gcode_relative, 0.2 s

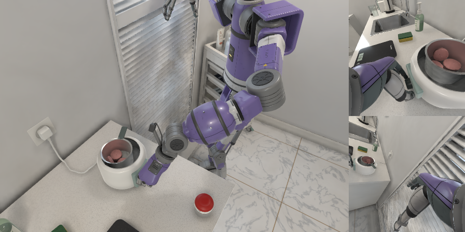R 294 10 1328, 0 0 -100, 100 0 0, 96, tips 15 -12 123, 21 106 124, 4 106 125, -13 107 122. L 526 465 959, 11 -39 -91, -70 -69 21, 24, tips 15 -20 124, 15 -74 125, 6 -44 74, -10 -40 66. Camera 522 907 1675, -15 -70 -70, -98 22 0

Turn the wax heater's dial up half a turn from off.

T2 G91 G1 X0.0 Y0.0 Z0.0 A0.0 B0.0 C0.0 S21.1
T2 M100 (thumb) 0.4 -3.2 0.0
T2 M100 (index) 0.0 4.4 0.0
